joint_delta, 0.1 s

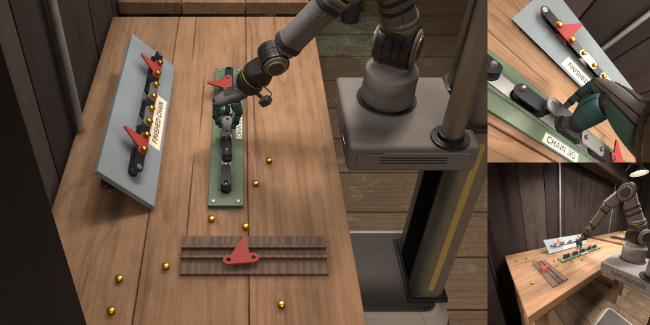R joints -61 21 -48 130 6 1 19, 462 84 66, 1 0 -100, 100 -10 1, 10, tips 13 22 104, 13 53 106, 5 37 53. Torso joints 580. Base. Camera 425 1235 984, 0 -74 -67, -100 0 0

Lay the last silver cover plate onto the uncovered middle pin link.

R481518487497501498503490t501514496i502487496m500500500
